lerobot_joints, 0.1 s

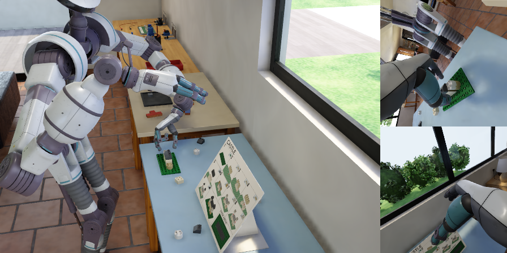R joints 19 61 32 126 -109 72 -111, 574 -440 631, 49 63 -60, 85 -52 14, 119, tips 21 -14 152, 30 130 154, 6 130 155. L joints 55 64 -81 115 109 -57 -136, 379 161 74, 22 -50 -84, 91 42 -1, 37, tips 21 -19 153, 21 -97 154, 9 -55 86. Torso joints 546. Base. Camera 771 -1630 1135, -13 88 -46, 99 15 0
{"right_j1.pos": 19.1, "right_j2.pos": 61.0, "right_j3.pos": 31.7, "right_j4.pos": 126.2, "right_j5.pos": -109.4, "right_j6.pos": 72.2, "right_j7.pos": -110.5, "right_grip.pos": 100, "right_thumb_x.pos": 21.3, "right_thumb_y.pos": -13.6, "right_thumb_z.pos": 151.9, "right_index_x.pos": 29.9, "right_index_y.pos": 129.6, "right_index_z.pos": 153.6, "right_middle_x.pos": 5.7, "right_middle_y.pos": 130.2, "right_middle_z.pos": 154.5, "left_j1.pos": 54.7, "left_j2.pos": 63.7, "left_j3.pos": -80.7, "left_j4.pos": 115.3, "left_j5.pos": 109.0, "left_j6.pos": -57.1, "left_j7.pos": -135.5, "left_grip.pos": 31, "left_thumb_x.pos": 20.8, "left_thumb_y.pos": -18.9, "left_thumb_z.pos": 152.6, "left_index_x.pos": 21.4, "left_index_y.pos": -96.7, "left_index_z.pos": 154.2, "left_middle_x.pos": 9.0, "left_middle_y.pos": -55.4, "left_middle_z.pos": 86.4, "t1.pos": 546.0, "forward.pos": 0.0, "left.pos": 0.0, "turn_left.pos": 0.0}

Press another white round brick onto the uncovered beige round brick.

{"right_j1.pos": 19.1, "right_j2.pos": 61.0, "right_j3.pos": 31.5, "right_j4.pos": 126.2, "right_j5.pos": -109.5, "right_j6.pos": 72.1, "right_j7.pos": -110.5, "right_grip.pos": 100, "right_thumb_x.pos": 21.2, "right_thumb_y.pos": -13.5, "right_thumb_z.pos": 151.9, "right_index_x.pos": 30.0, "right_index_y.pos": 129.5, "right_index_z.pos": 153.6, "right_middle_x.pos": 5.7, "right_middle_y.pos": 130.2, "right_middle_z.pos": 154.5, "left_j1.pos": 54.9, "left_j2.pos": 65.6, "left_j3.pos": -79.2, "left_j4.pos": 115.9, "left_j5.pos": 109.2, "left_j6.pos": -53.8, "left_j7.pos": -130.0, "left_grip.pos": 39, "left_thumb_x.pos": 21.4, "left_thumb_y.pos": -13.0, "left_thumb_z.pos": 153.1, "left_index_x.pos": 21.2, "left_index_y.pos": -102.8, "left_index_z.pos": 154.6, "left_middle_x.pos": 8.4, "left_middle_y.pos": -54.4, "left_middle_z.pos": 92.0, "t1.pos": 545.9, "forward.pos": -0.1, "left.pos": 0.0, "turn_left.pos": 0.0}
